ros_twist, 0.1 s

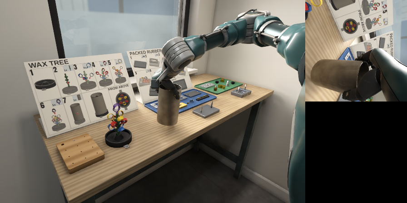R 486 -252 163, -7 -55 -83, 99 -12 0, 81, tips 18 0 125, 21 96 127, 3 97 125, -13 95 121, -28 96 107. Camera 142 304 414, 55 -73 -41, -79 -61 2

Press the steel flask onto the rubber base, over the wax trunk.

twist: {linear: {x: 0.015, y: 0.051, z: 0.090}, angular: {x: -0.02, y: 0.00, z: 0.68}}
gripper: {position: 0.066}
thumb: {thumb_x: 0.000, thumb_y: 0.000, thumb_z: 0.000}
index: {index_x: 0.000, index_y: 0.000, index_z: 0.000}
middle: {middle_x: 0.000, middle_y: 0.000, middle_z: 0.000}
ring: {ring_x: 0.000, ring_y: 0.000, ring_z: 0.000}
little: {little_x: 0.000, little_y: 0.000, little_z: 0.000}
